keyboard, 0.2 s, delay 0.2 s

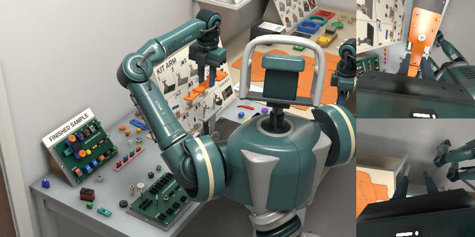R 555 976 1592, 0 100 0, -20 0 -98, 40. L 94 853 1533, 1 100 1, 83 0 -55, 27. Base. Camera 1935, 0 54 84, 100 0 0

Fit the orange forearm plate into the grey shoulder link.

L> d9 f9 x11
